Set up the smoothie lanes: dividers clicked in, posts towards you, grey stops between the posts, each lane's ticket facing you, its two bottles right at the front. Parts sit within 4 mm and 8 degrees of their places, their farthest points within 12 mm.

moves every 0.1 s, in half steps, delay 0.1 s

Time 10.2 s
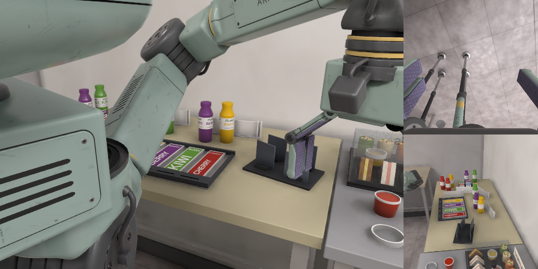C520 R541551328500600500571500430120e486519393

hold
B502502502
B506507506
B512514512
B519521519
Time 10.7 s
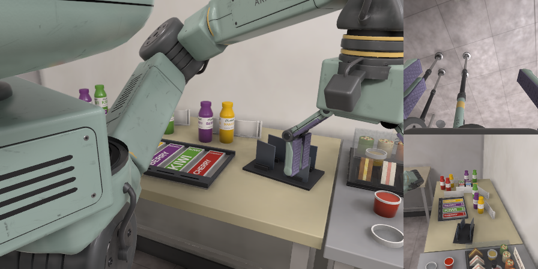C520 R541551331500600500572500431120e485519395

B524528525
B528533529
B532538533
B534540535
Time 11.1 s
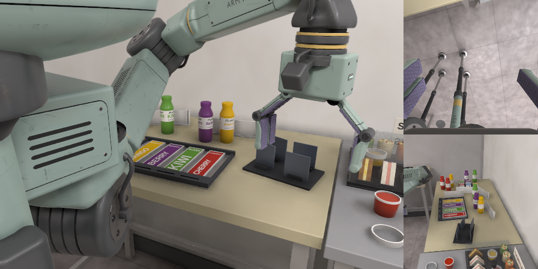C520 R533551361500600500578500437120e472519420

B536542536
B536542537
B535541537
B533539535
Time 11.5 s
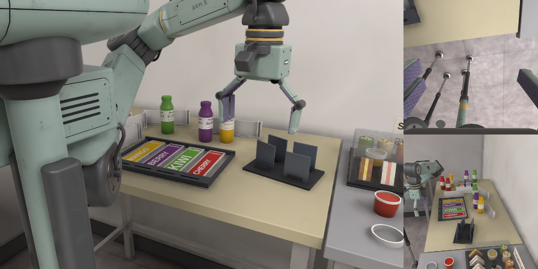C520 R523551392500600500584500445120e458519441

B530535531
B527532528
B522526523
B516519517
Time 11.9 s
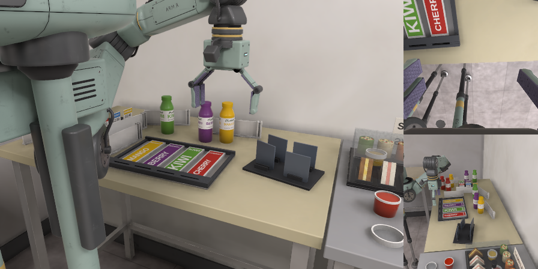C520 R510551419500600500588500453120e441519464

B510511510
hold
hold
hold
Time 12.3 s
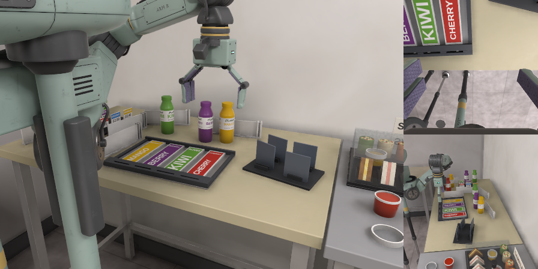C520 R506551427500600500589500455120e433519472

hold
hold
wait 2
E498500
E481502
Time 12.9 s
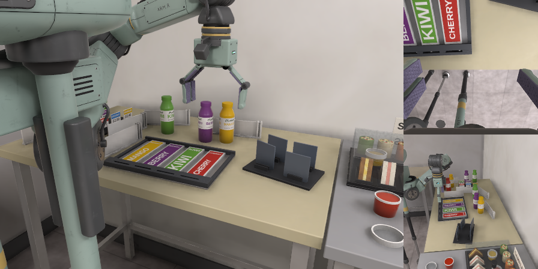C520 R506551426500600500589500455120e434519472

E452504
E421506
E403507
E408507
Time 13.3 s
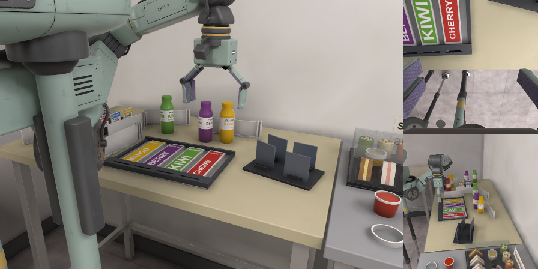C520 R506551426500600500589500455120e434519472

E432506
hold
hold
hold
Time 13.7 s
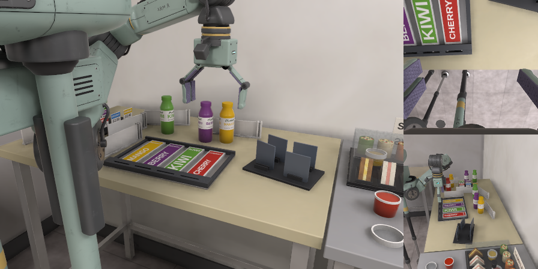C520 R506551426500600500589500455120e434519472

hold
hold
hold
R481506516500500500460
R460514534500500500460
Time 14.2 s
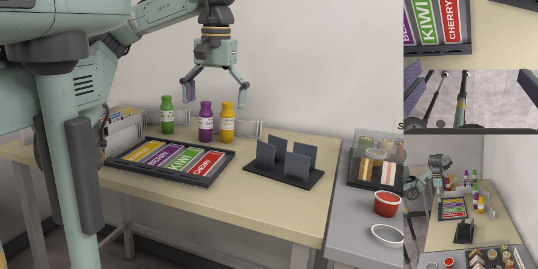C520 R506551426500600500589500455120e434519472

R434522555500500500460
R418528568500502500460e391544503
R407530579500502500460e363532482
R403530581501500502460e357518461
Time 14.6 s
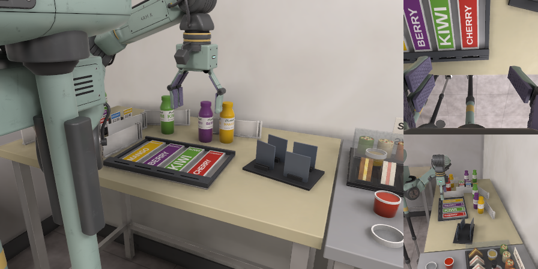C520 R491556439501600500589499454092e410529473

R401532581501500502460e356504438
R401532581501502502460e365498423
R401532581501502502460e379504420
R400534584501500502460e399510422
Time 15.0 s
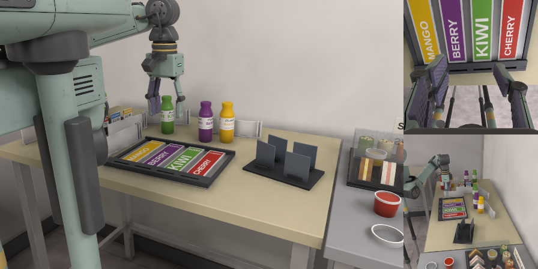C520 R473562454500600500589499454060e388530462

R400534584501500502465e414516427
R400534584e427510426
R407534579e443514439
R412534575e458502444
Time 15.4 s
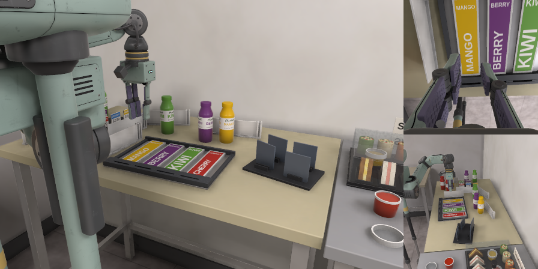C520 R450570473500600499588500453019e366534444

R435530557e473498459
R454526540503502501500e481504475
R480516519
hold
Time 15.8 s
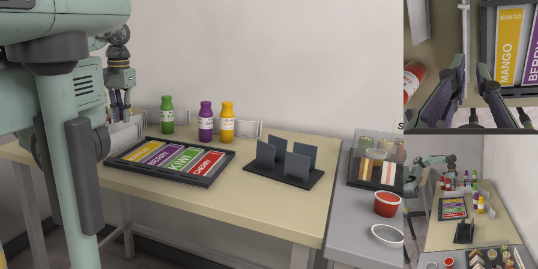C520 R438576483500600499588500453016e362535438

hold
hold
hold
R500516500
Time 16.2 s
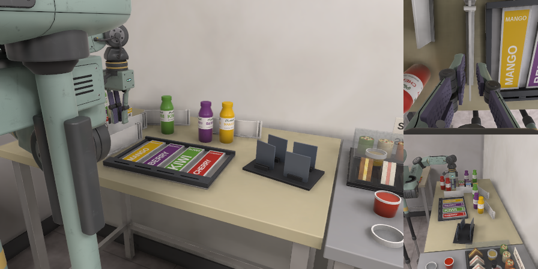C520 R437577484500600500588500452016e362535438

R498532501
R498544501
R500544500
R500542500
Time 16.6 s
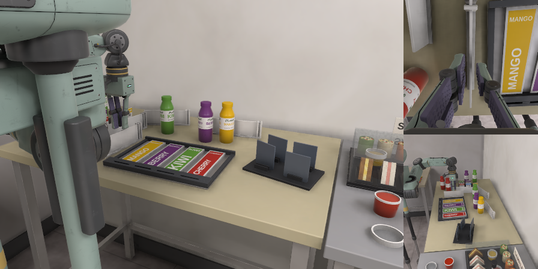C520 R436582484500600500588500452016e361538438

R500534500500500500484e495512498
R500522500
R500506500
hold
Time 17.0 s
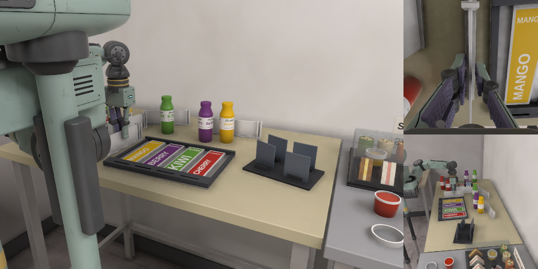C520 R437589484500600500588500452005e360541438

hold
hold
hold
hold
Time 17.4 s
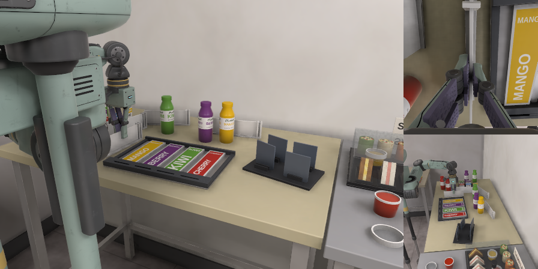C520 R437589484500600500588500452003e360541438

R500496500
R502476499500502500500
R504454498500508500500
R512444493500526500500
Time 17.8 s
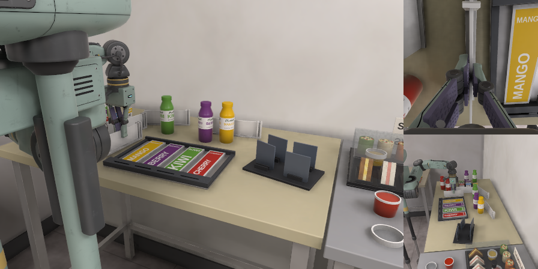C520 R437587484500600500588500452003e360541438

R523450486500546500500e513480512
R532470483500566500500e517470510
R539488480498580501500e519484520
R541500479498584501500e520510533
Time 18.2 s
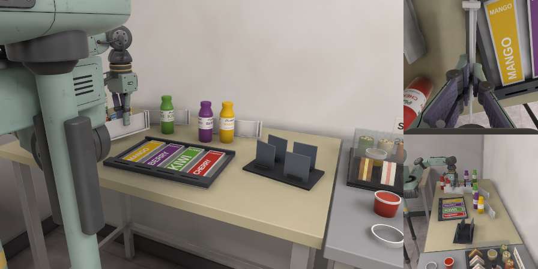C520 R441578482500600500569500427003e363536440

R541502479499586498500e518498523
R542502476499588498500e518496523
R544500476500590500500e523510534
R543502478500588500500e523502530
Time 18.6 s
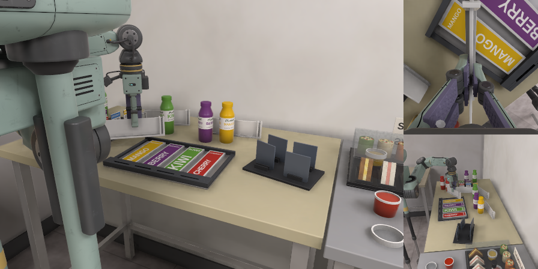C520 R450578477500600500513500401003e367535446

R543502478500588500500e527496528
R540500477499586498500e526510532
R542500476499590498500e527504530
R543502478500590500500e530492527
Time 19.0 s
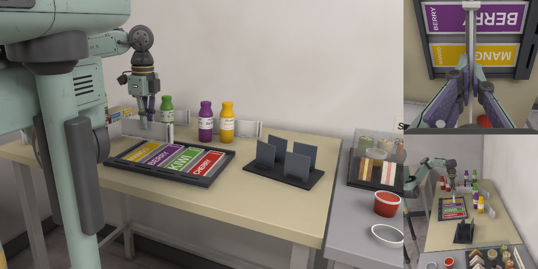C520 R459578472500600500451500413003e373537453

R542502476500588500500e535504533
R542504476499588498500e538510534
R543504478499590498500e536500529
R542504476500588500500e538500530
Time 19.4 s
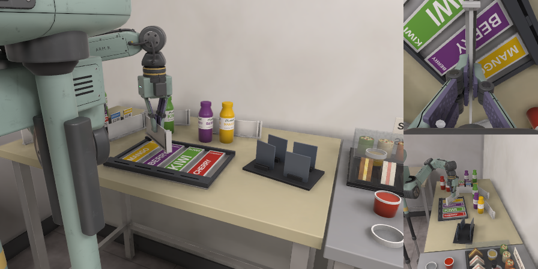C520 R468578467500600500408500460003e380537459

R542506476500586500500e542512535
R537508480499576498500e534496521
R531510485499566498500e528494515
R520514490502544499500e518504512
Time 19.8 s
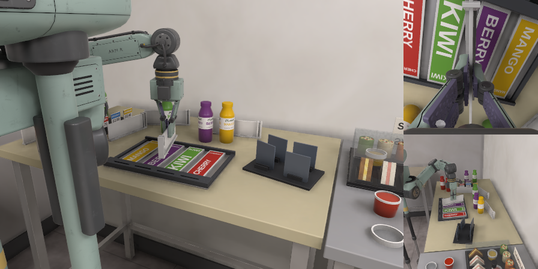C520 R476580463500600500402500520003e388537465

R510520494500522500500e509514511
R503514497500510500500
hold
R500500500
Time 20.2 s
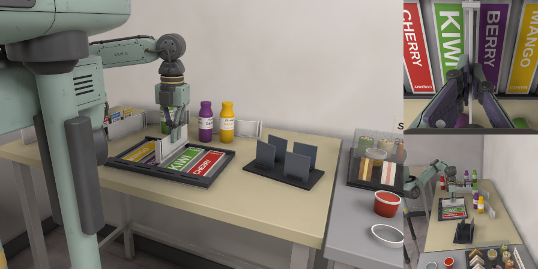C520 R479583461500600500409500541003e390538467

hold
hold
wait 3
R500502500
R499506503504500498500
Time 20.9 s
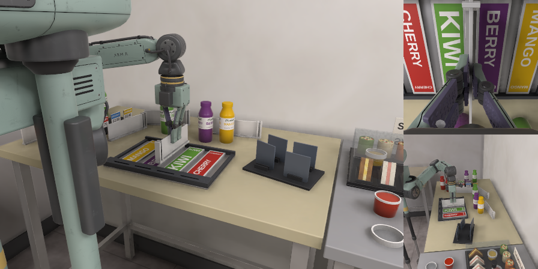C520 R479583461500600500409500541003e390538467

R499510503
R501510502
R500508500
R498504496
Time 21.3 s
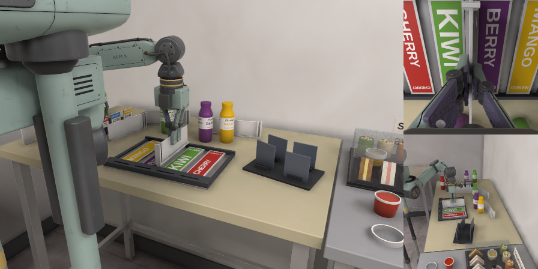C520 R479585462501600502409500541003e390539467

R498504496
R500506500496498502500
R501510502
R501512502
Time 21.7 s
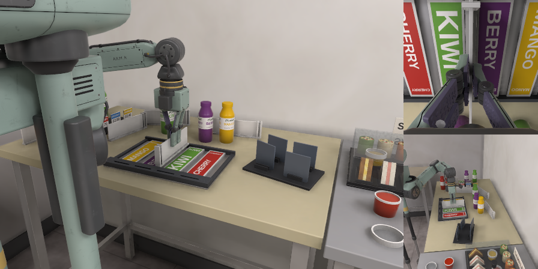C520 R479586461500600501409500541003e390540467

R500512500
R500512500
R500512500
R500512500
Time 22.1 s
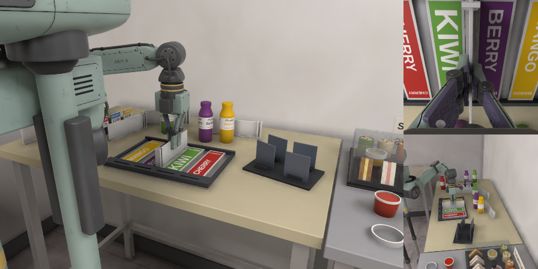C520 R479588461500600500409500540003e390541468

R500516500
R500520500e497504499
R500526500e497504499
R501502502e498502501
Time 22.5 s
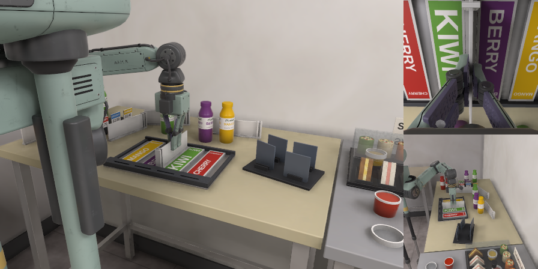C520 R479588461500600500408500540003e390541468

hold
R500502500
hold
hold
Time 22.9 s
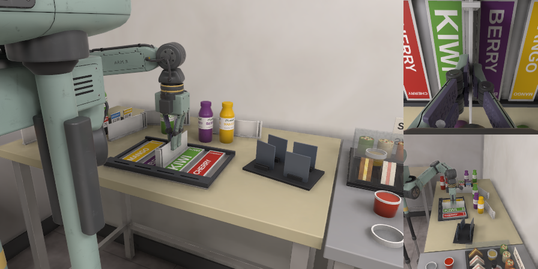C520 R479588461500600500408500540003e390541468

hold
hold
R500500500
hold
hold
R500500500498500501510
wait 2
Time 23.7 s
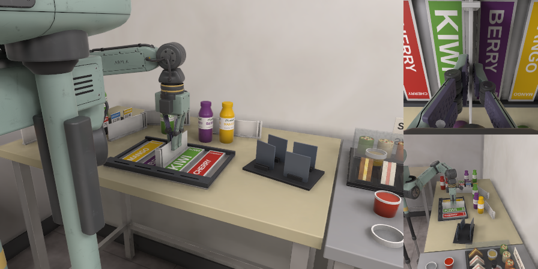C520 R479588461500600499408500540009e390541468

hold
R500488500
R500468500
R497454503502494499500
